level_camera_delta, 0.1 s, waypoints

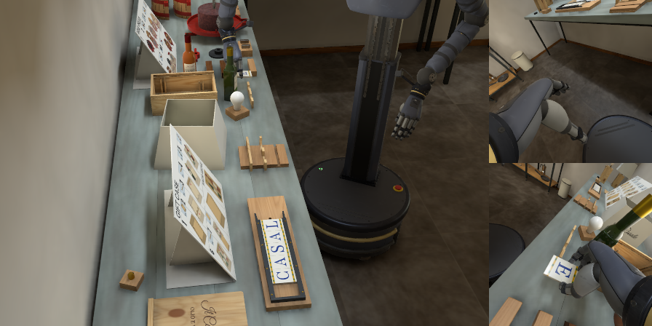R -16 1112 2090, 19 98 2, 12 -1 -99, 29, tips 15 14 124, 15 74 125, 6 44 67, -9 40 60, -21 39 54. L 600 1188 1785, -30 95 9, 29 1 96, 96, tips 15 12 123, 21 -106 124, 4 -106 125, -12 -107 122, -28 -104 102. Base. Camera 1960, 0 61 79, 100 0 0

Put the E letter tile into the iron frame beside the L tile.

R508484499500505500485t501516498i502485497m500500499r500500500l500500499 L500500500500501501500 B500500500
